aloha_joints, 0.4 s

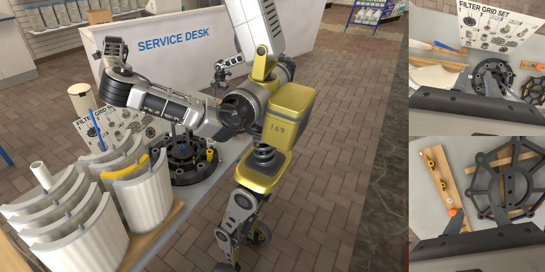R joints 88 55 -122 67 -77 60 -82, 486 -436 122, 0 0 -100, -100 -1 0, 60. L joints 123 39 -115 84 -75 77 37, 552 224 423, 29 -2 -96, -5 -100 1, 35. Torso joints 484. Base. Camera -227 696 887, 46 -62 -63, -81 -59 0
[2.148, 0.681, -2.007, 1.458, -1.301, 1.339, 0.652, 0.32, 1.542, 0.955, -2.121, 1.164, -1.336, 1.044, -1.426, 0.55, 0.484, 0.000, 0.000, 0.000]

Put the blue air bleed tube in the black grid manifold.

[2.101, 0.697, -2.021, 1.224, -1.329, 1.365, 0.561, 0.29, 1.542, 0.955, -2.121, 1.164, -1.336, 1.044, -1.426, 0.55, 0.484, 0.000, 0.000, 0.000]
